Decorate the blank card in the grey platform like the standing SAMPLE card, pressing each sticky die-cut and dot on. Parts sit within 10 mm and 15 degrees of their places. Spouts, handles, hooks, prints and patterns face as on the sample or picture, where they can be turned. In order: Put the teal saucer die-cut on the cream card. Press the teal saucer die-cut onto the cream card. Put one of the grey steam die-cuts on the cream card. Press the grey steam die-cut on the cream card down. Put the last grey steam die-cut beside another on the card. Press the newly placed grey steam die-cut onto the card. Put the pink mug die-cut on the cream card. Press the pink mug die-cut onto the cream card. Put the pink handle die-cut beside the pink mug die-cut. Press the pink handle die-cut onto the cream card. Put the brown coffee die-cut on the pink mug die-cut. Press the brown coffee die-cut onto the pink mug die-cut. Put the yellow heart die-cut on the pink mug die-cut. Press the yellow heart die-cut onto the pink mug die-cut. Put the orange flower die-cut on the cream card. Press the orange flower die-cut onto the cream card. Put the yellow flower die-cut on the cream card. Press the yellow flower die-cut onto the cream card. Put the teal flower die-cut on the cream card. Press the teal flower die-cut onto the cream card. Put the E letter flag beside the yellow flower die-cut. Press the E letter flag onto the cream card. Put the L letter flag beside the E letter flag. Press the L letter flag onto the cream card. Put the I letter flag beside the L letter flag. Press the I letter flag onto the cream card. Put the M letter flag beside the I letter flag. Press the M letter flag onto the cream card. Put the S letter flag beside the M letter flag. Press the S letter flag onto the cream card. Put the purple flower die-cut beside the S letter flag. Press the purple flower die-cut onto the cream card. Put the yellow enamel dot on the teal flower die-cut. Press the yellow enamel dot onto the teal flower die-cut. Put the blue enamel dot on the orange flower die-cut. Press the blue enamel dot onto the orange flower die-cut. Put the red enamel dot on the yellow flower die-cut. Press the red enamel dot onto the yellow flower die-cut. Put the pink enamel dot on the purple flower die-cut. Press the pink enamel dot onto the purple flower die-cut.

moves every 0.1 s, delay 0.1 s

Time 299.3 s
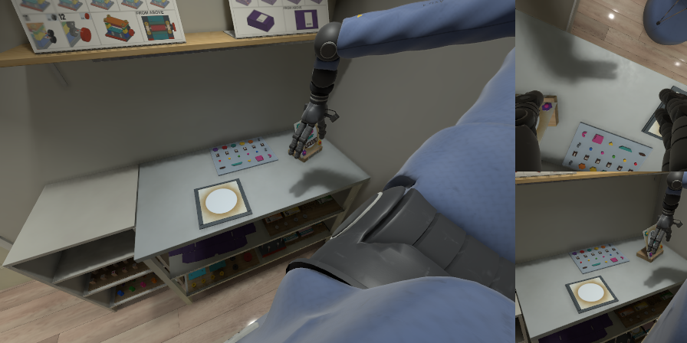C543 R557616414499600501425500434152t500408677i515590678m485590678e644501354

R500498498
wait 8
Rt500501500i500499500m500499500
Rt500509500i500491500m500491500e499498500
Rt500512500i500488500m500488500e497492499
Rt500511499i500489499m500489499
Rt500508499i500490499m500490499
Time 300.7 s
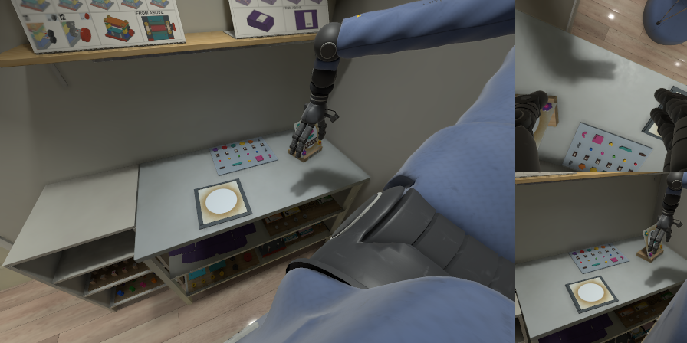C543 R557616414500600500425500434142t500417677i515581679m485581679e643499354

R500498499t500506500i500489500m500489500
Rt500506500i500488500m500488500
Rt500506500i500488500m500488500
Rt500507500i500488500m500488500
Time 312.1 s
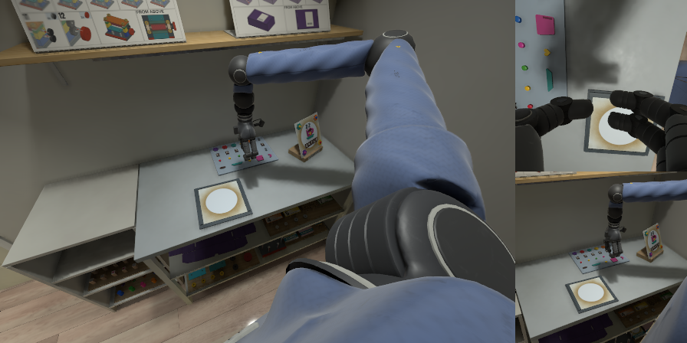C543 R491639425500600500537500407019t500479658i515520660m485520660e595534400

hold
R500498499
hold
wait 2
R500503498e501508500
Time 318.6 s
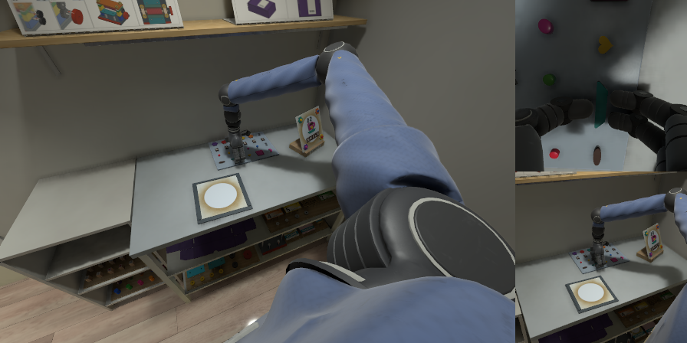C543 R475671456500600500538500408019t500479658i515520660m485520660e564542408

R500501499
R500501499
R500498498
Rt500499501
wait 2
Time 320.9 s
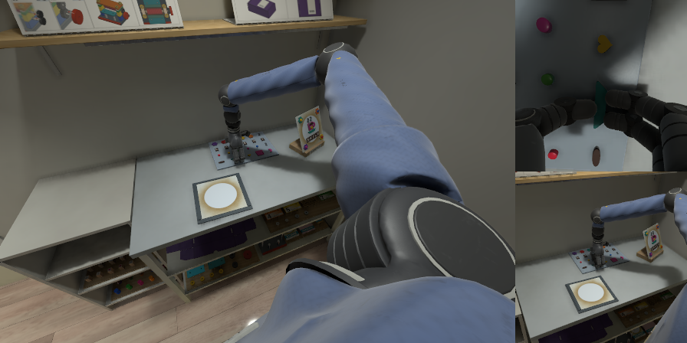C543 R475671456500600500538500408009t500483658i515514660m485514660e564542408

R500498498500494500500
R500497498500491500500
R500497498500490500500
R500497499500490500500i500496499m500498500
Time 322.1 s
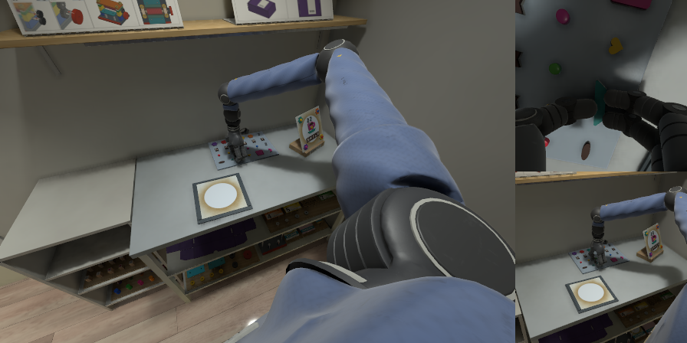C543 R475669455500600500556500417007t500484659i515513660m485513660e564540408

hold
R500490496m500494497
R499480491500501500500t500506496i500496498m500496498
R496477480500502500500t500505497i500497499
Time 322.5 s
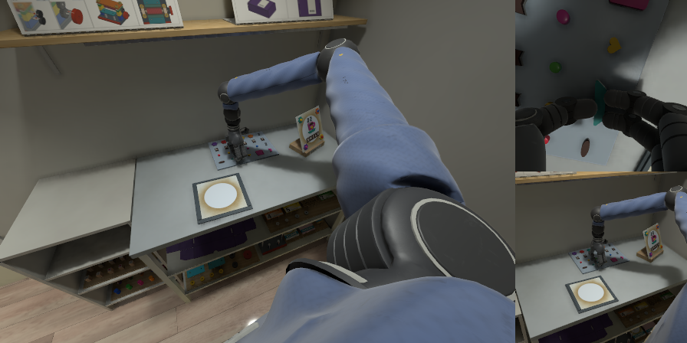C543 R475667454500600500556500417007t500484660i515513660m485513660e565540408

R494480468500503500500t500504497i500498499m500497498e507493498
R492486458500505500500m500497499e508494498
R490493450500505500500t500503498i500499500
R489497446499505500500m500498499
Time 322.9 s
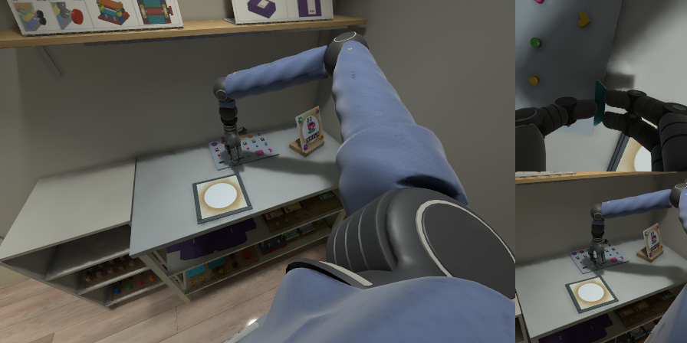C543 R472660440500600501551501414007t500484659i515513660m485513660e569536407

R490498446499505500500
R490498446499505499500e496501501
R490499446499506499500t500502499e491499501
R489499446499506500500
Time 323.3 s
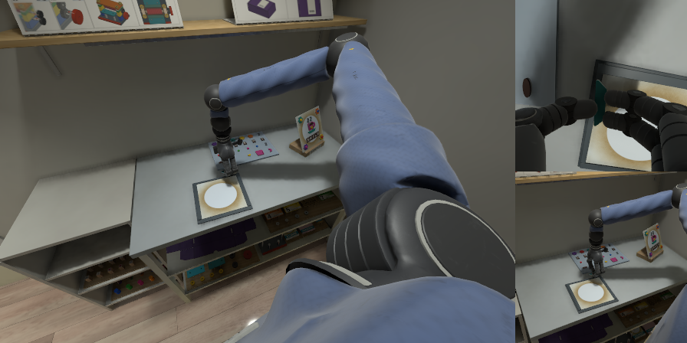C543 R468660417500600501544501410007t500484659i515513660m485513660e569536407

R490500447499505500500
R492502453499504500500
R492506460499504500500i500499500
R494510470499503500500
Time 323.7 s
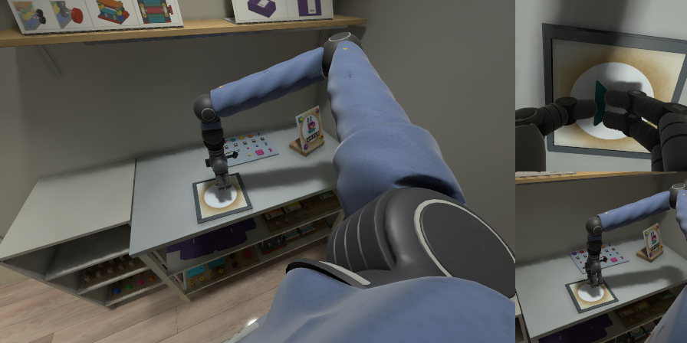C543 R464660396500600500537500407007t500484659i515513660m485513660e565536408

R496513481500502500500
R499508490e495504501
R500502496
hold
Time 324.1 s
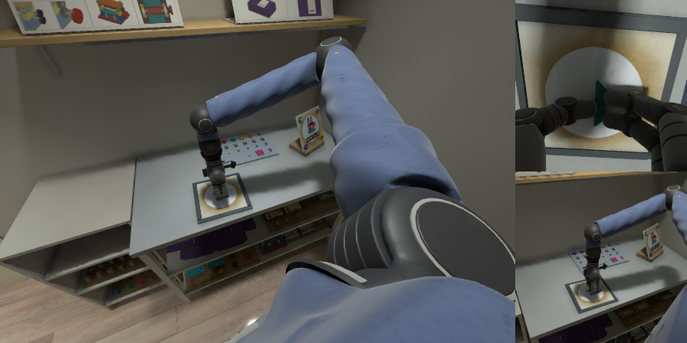C543 R462665389500600500534500406007t500484659i515513661m485513660e560539409

hold
R499502498500501500500
R499507497
R500509497
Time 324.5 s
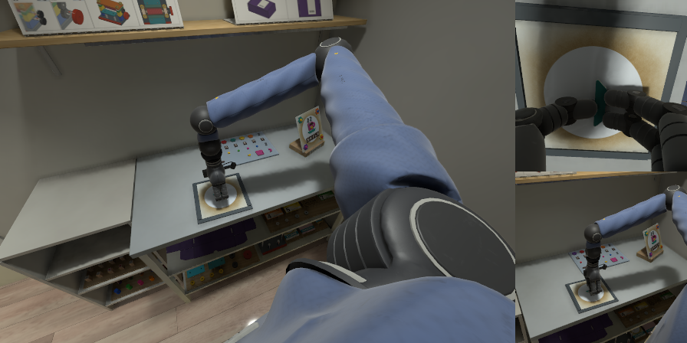C543 R462667389500600500533500406007t500484659i515513661m485513660e560539409

R500507498
R500505498
R500503499t500501499
Ri500499500m500499500
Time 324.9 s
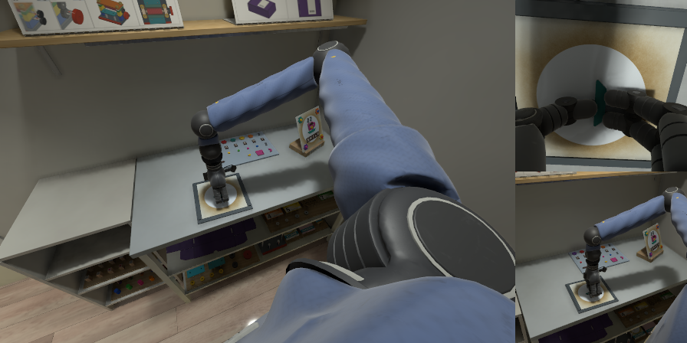C543 R462670388500600500533500406007t500484659i515513661m485513660e559541409

Rt500499500i500501500m500501500
Rt500498500i500503500m500503500
Rt500496500i500504500m500504500
Rt500498500i500504500m500504500
Rm500502500
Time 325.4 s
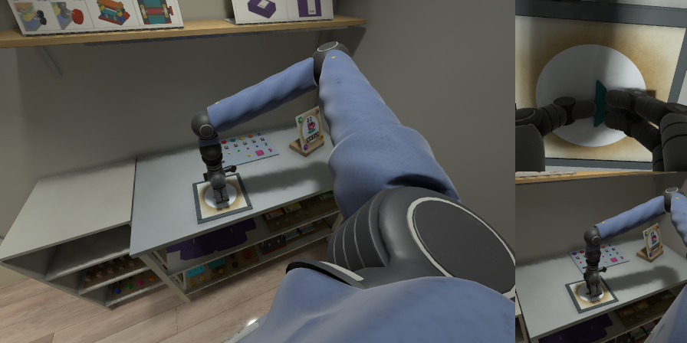C543 R462670388500600500533500406011t500481659i515515661m485515660e559542409

Rt500501500
hold
hold
R500493498
R500489497499500500500
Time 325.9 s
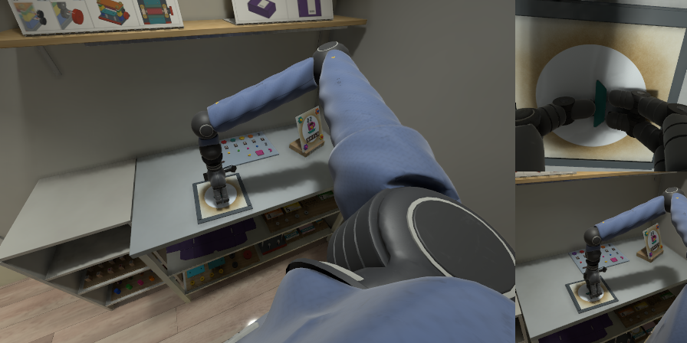C543 R462670388500600500533500406014t500481659i515518661m485517660e559542409

R502491492497501499500i500499500
R504497488495501498500
R503502491
R501504496
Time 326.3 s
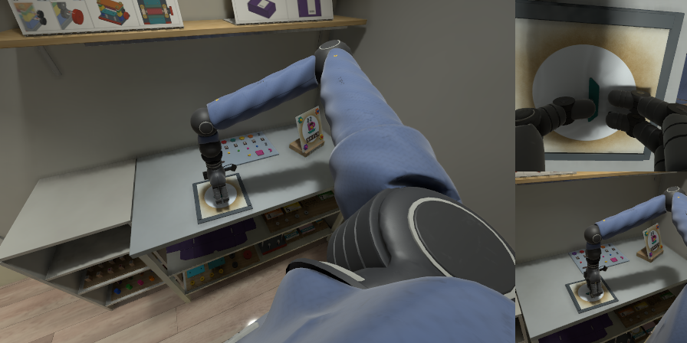C543 R463668386501600496533496406013t500481659i515517661m485517660e560541409

R500505498
R500505498
R500503498i500500499
hold
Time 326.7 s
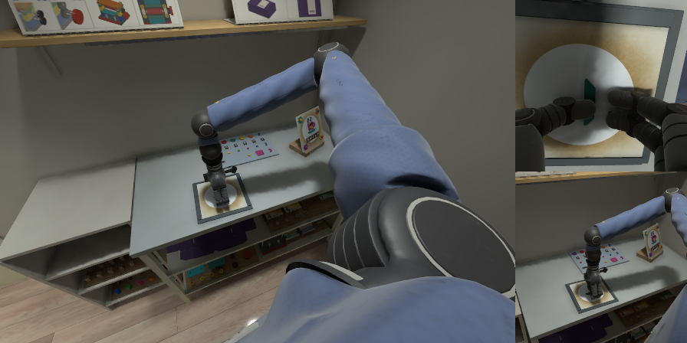C543 R463670385501600495533495406012t500482658i515517661m485517660e560542409

hold
R501492501e502495499
R502482505499502500500t500496502i500502500m500502500e508490498
R505477515500507500500
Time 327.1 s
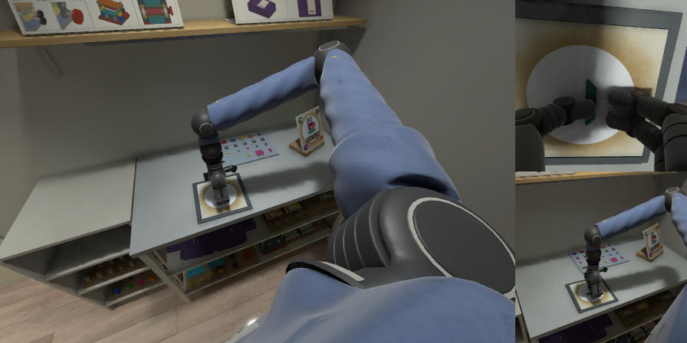C543 R464668386501600495532495405013t500482659i515517660m485517660e560541409

R510478526501511500500t500498500
R513484538500514500500
R515491546500516500500
R516496550501516500500e522500496
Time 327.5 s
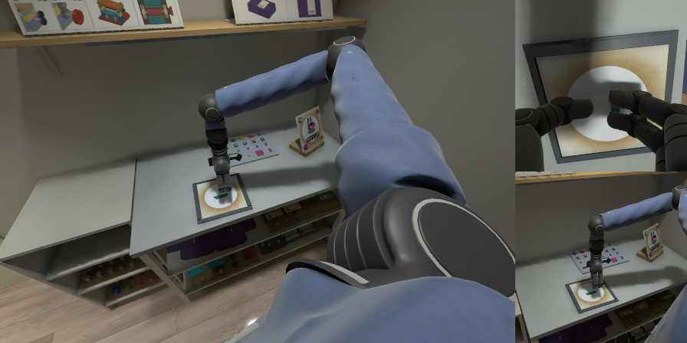C543 R468660400500600495515495401017t500479659i515518660m485519660e568538408

R516498550502516500500
R516498550502517500500
R516498549501517501500
R517499550501517500500e511503498
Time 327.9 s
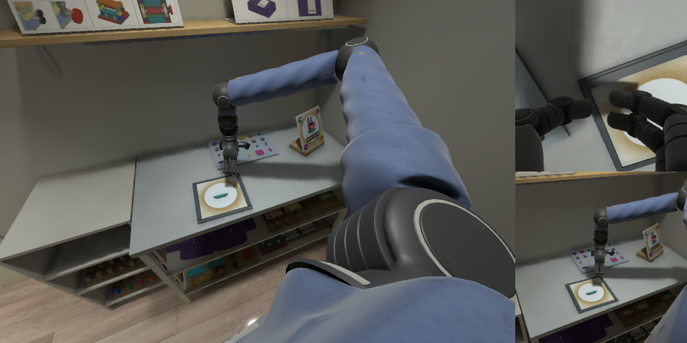C543 R475660422498600496490496401017t500479659i515518660m485519660e577539406

R517499550502516500500e505501499
R516498550502516500500
R516498550502517500500
R516498550502517500500
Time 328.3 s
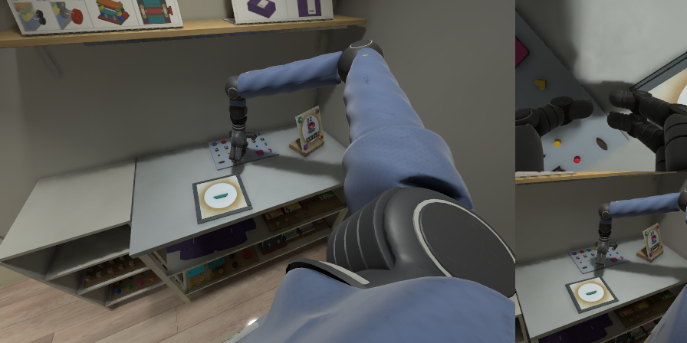C543 R482660445497600497465496406017t500479659i515518660m485519660e580540405

R516498550502516500500
R516498549502516499500e489503503
R516498550502517499500e484502504
R515498550502517500500e480505505
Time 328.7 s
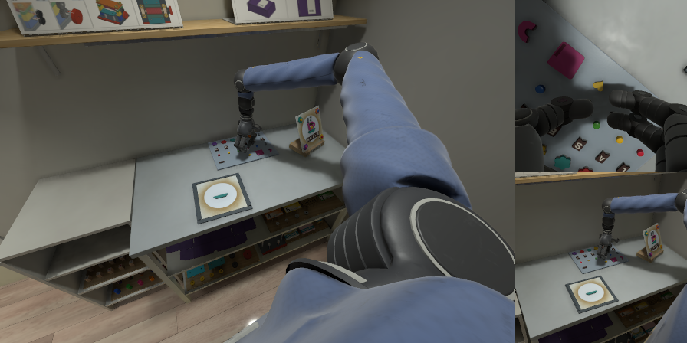C543 R490660467497600498443497418017t500479659i515518660m485519660e577542406

R516498550502516500500e479507505
R516498551503516499500e475508505
R515498550503517499500e468509506
R515498550502517499500
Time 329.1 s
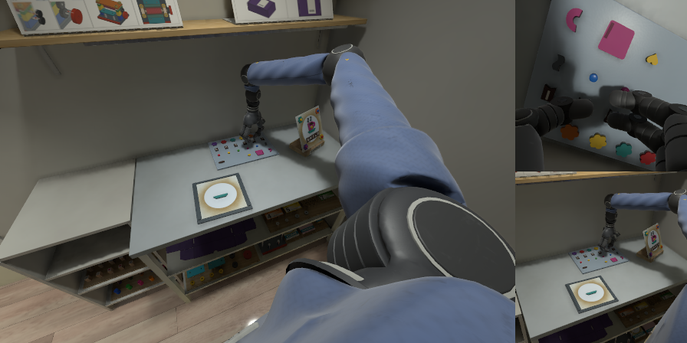C543 R497660490497600501424498435017t500479659i515519660m485519660e569543407

R514499548502516499500
R513503543502514499500
R511506536502512499500
R507510525502510499500
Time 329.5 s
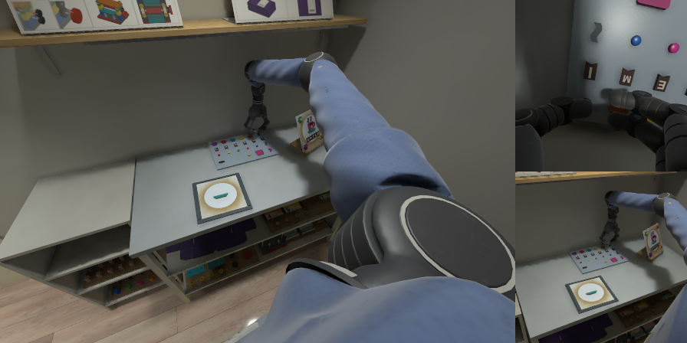C543 R504661510497600502411498454017t500479659i515518660m485519660e552548410

R503512513502507499500
R501507504502504499500
hold
R501498497
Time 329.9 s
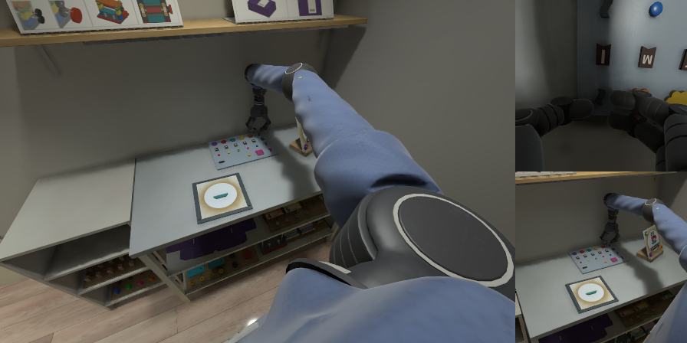C543 R505665517498600503407500462017t500479659i515519660m485519660e539556409

hold
hold
R500504496
R501509496500499500500
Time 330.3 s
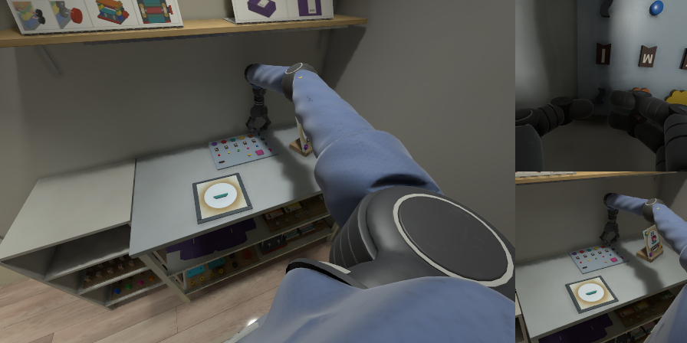C543 R505665517498600504407500462017t500479659i515519660m485519660e539556410

R501510496
R501508496
R500505496
R500503496
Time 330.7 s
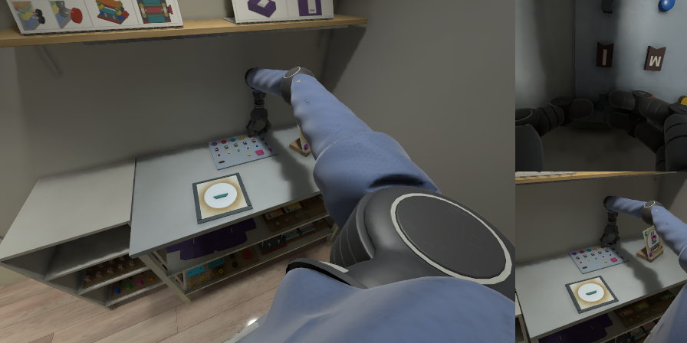C543 R506670517498600503408500461017t500479659i515519660m485519660e538558409

hold
R501499496
Rt500505500i500496500m500495500
Rt500506500
Ri500496500m500495500
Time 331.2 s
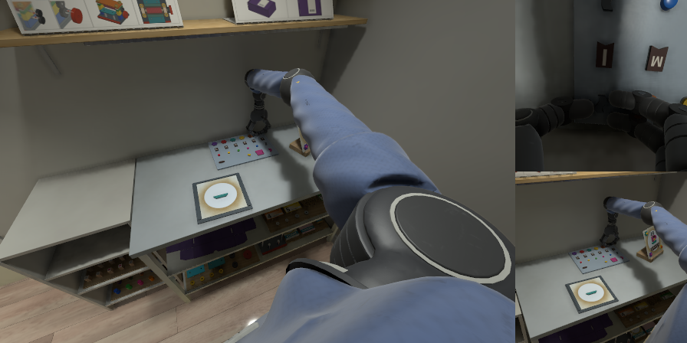C543 R505671517498600503408500461015t500480659i515518660m485518660e538559410

Rt500499500i500496501m500495500
Ri500496500m500495499
Ri500495500m500500499
Ri500495500m500501500
